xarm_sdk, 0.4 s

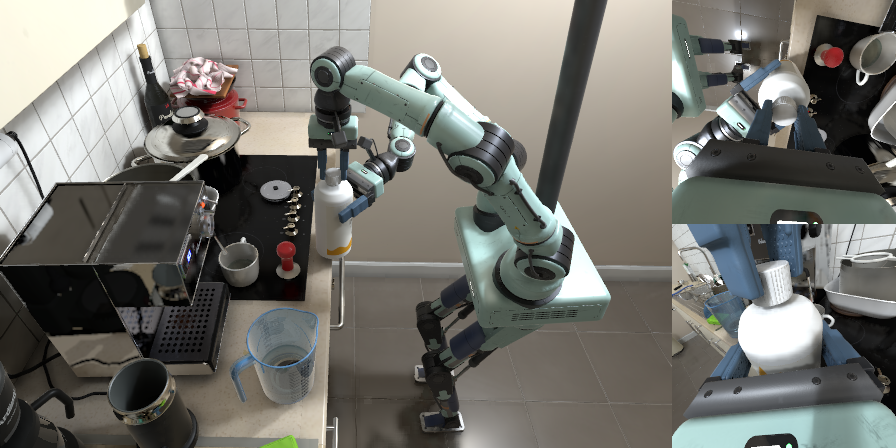R 409 88 157, 74 65 -18, 66 -75 1, 86. L 401 80 241, 0 0 -100, 100 -4 0, 33. Camera 382 857 788, 1 -74 -67, -100 -2 0
right.set_servo_cartesian([408.7, 88.1, 157.1, 178.2, -79.4, 42.9])
right.set_gripper_position(782)
left.set_servo_cartesian([401.4, 80.4, 240.5, 179.9, 0.2, 87.8])
left.set_gripper_position(300)

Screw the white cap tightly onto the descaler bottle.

right.set_servo_cartesian([408.2, 87.6, 157.9, 179.0, -79.4, 42.2])
right.set_gripper_position(715)
left.set_servo_cartesian([400.2, 80.7, 240.2, 179.6, -0.2, 29.5])
left.set_gripper_position(210)
